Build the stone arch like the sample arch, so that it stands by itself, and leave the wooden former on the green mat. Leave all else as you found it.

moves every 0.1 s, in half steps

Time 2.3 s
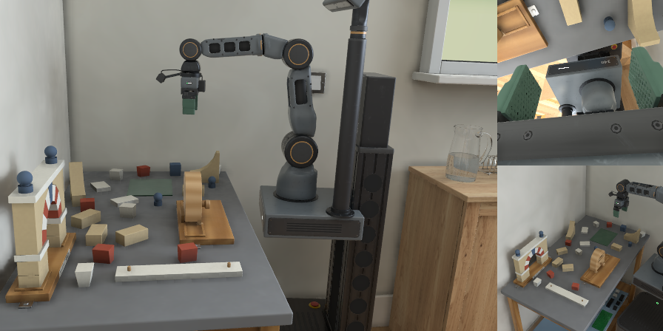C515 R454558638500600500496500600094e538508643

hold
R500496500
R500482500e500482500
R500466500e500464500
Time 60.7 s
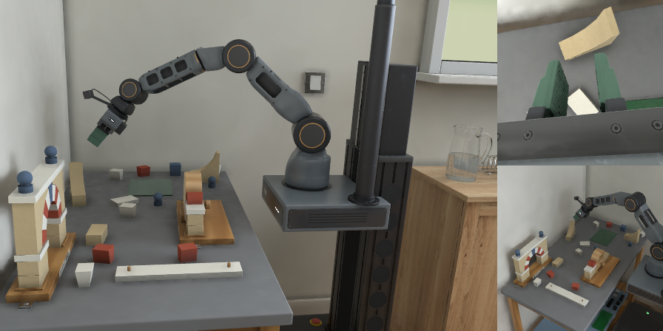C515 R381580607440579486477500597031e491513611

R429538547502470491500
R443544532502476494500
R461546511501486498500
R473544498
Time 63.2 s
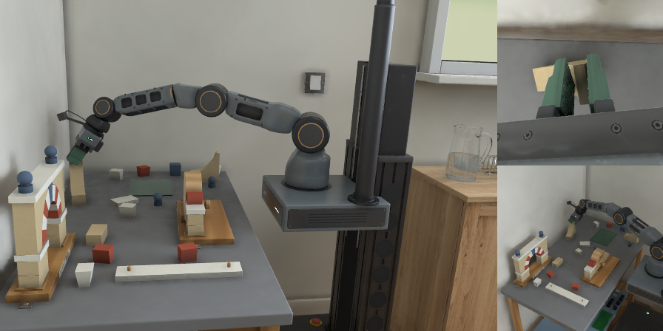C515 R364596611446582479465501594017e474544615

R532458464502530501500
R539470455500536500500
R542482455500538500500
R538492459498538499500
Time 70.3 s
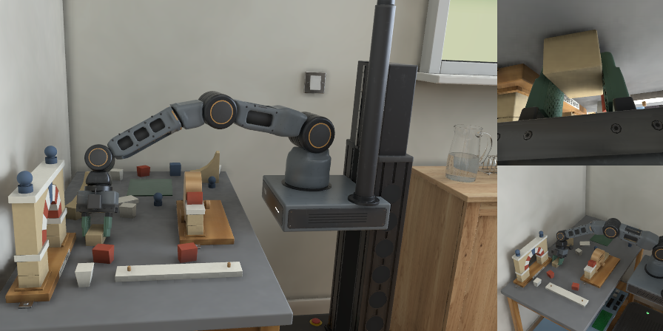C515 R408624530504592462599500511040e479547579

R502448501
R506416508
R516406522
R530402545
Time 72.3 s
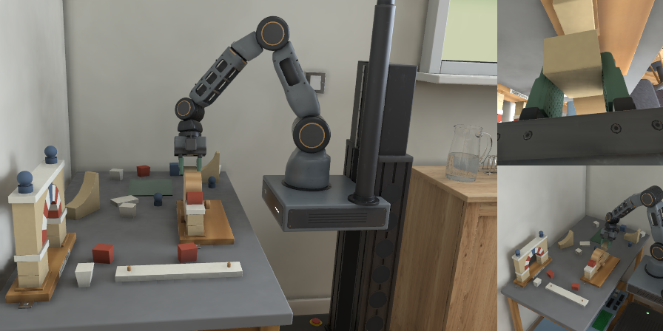C515 R460601593506592462598501518040e515494610

R503550487
R501524493
R501508498
hold
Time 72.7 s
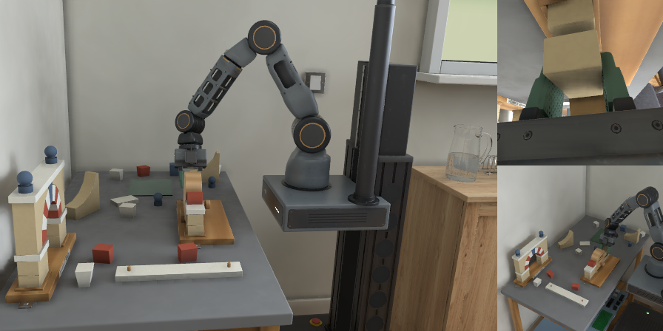C515 R461608591506592462598501518040e510497609

hold
R500506497
R501514496498500499500
R501516493
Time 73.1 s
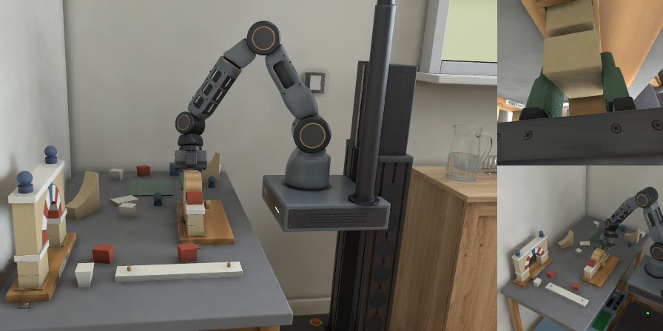C515 R461609591506592462598500518040e509497609

R500512494
R500508497
R500506500499500502514
R500502500
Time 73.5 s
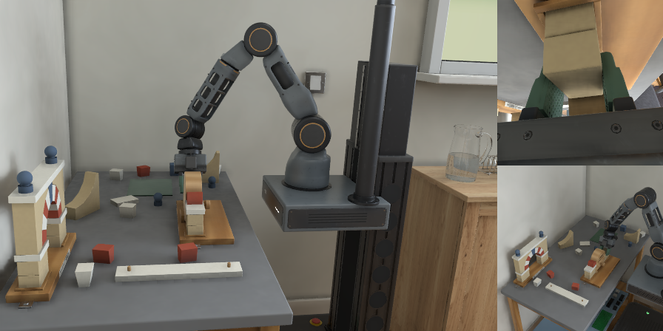C515 R461612590507592462598500518040e508498609

hold
hold
hold
hold
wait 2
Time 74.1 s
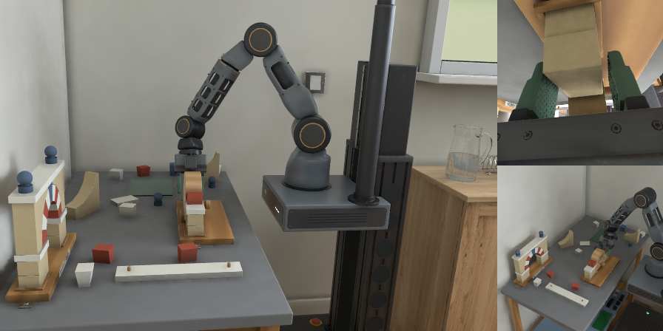C515 R461612590506592461598501518054e508498609

R499472507
R497442516500498500494
R486418528506490502500
R473414540511480502500
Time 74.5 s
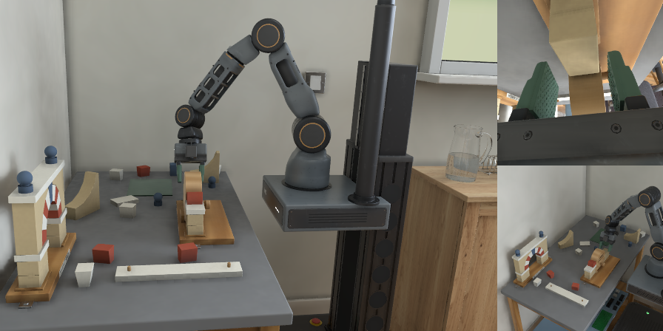C515 R460602593507593463598501521050e514495610

R452424559517472505500
R433444577522466506500
R420468589525462508500
R413484594525458511500
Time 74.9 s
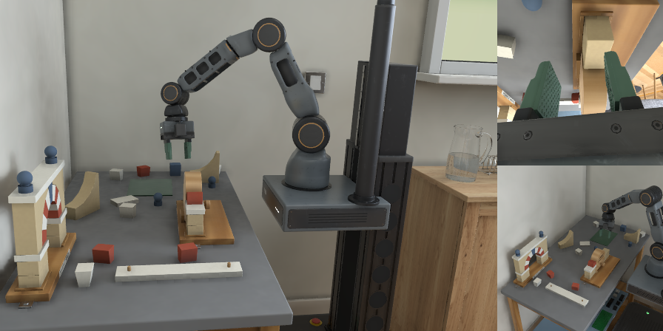C515 R449590605509597476592501539048e513495612

R411496595524456515500
R410506594524454518500
R408514593524454521500
R407518591523452523500
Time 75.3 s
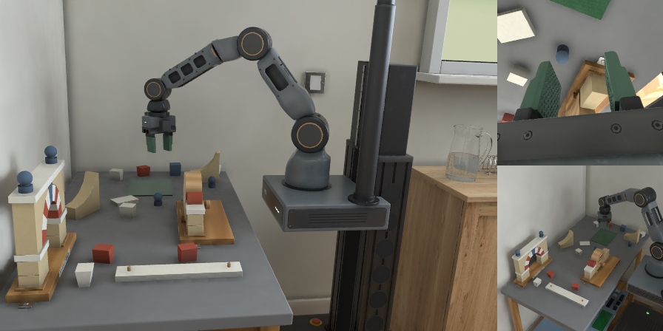C515 R428589627501600497572501569048e502502617

R408524590521452524500
R407528589519454524500
R407532586515456526500
R408534584513458527500
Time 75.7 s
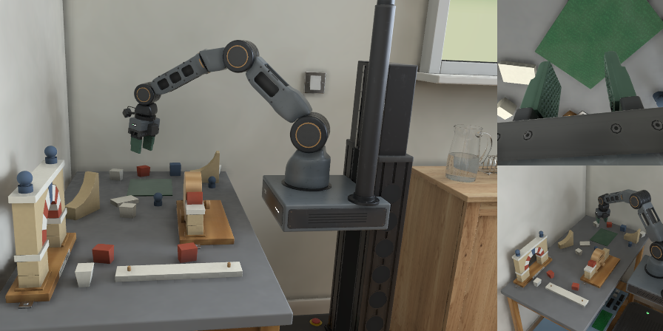C515 R409594646484598508546501589048e493512623

R408540581512460526500
R411546574509462524500
R425554562506470521500
R438556550504478517500
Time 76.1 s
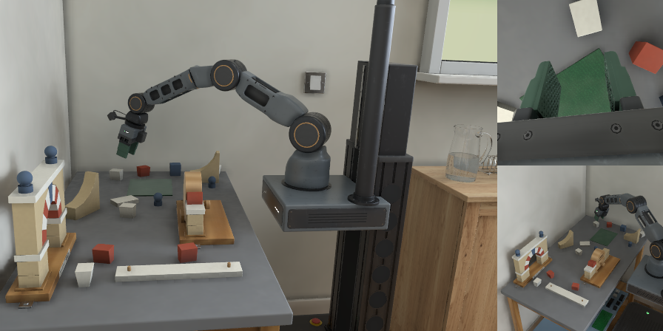C515 R392603661466594507521500598048e484528632

R458556527502486510500
R475550510
R487532499
hold
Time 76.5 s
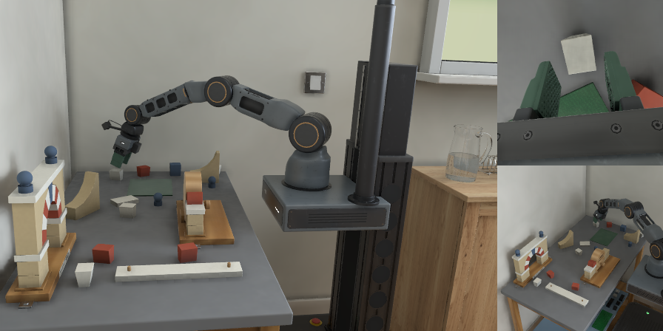C515 R386613665462593506515500599048e480540635

hold
hold
hold
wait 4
R494520500
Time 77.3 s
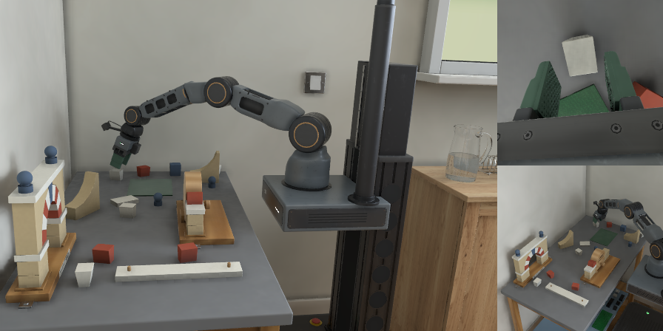C515 R385613665462592506515500599048e480540635

R489538501
R486546501
R487538502
R490530502
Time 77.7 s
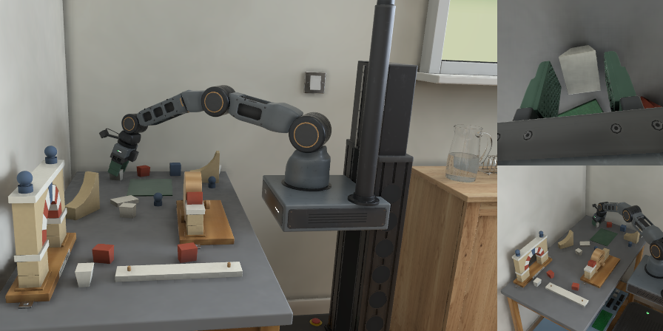C515 R383621665462592506515500599048e477548635

R493522502499500502460
R496512502499500502460
R499506502500500500460
hold
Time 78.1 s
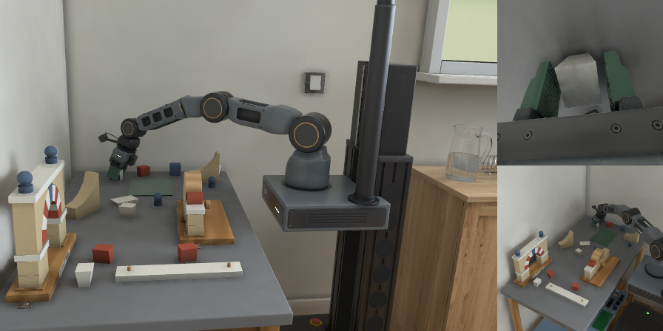C515 R382624666462592505515500599048e477552636

hold
R500500500500500500461
hold
hold
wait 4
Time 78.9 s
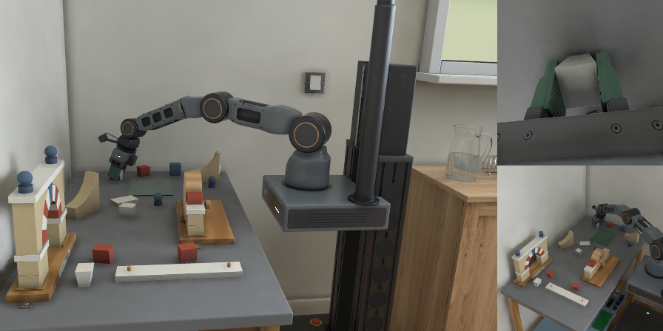C515 R382624665462592505515500599033e477553636

R500480497
R502458489500496500500
R507446461500492500500
R514452430500488500500
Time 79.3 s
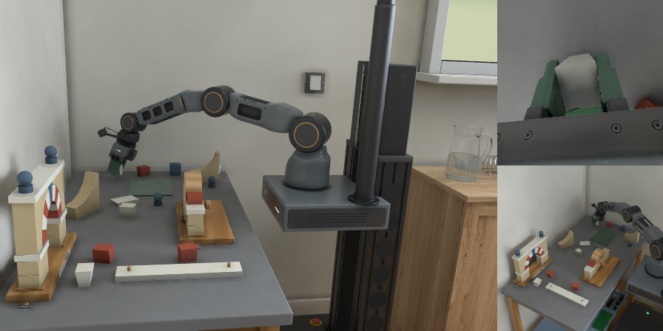C515 R383617662462592504512500599033e478545634

R516464403500482500500
R519478387500478500500
R519494381500478500500
R518504383500478500500
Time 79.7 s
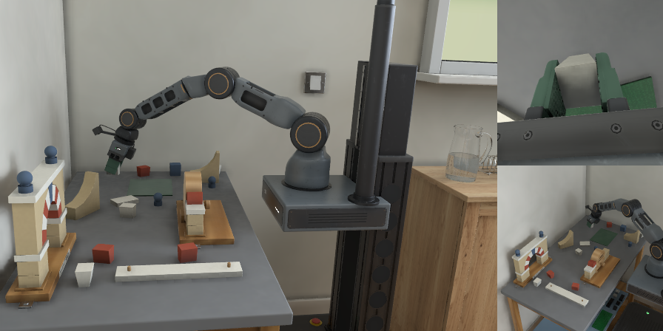C515 R386612640461592500498500600033e480531624

R518516388498478499500
R517524401498480499500
R515534425500486500500
R509540450500490500500
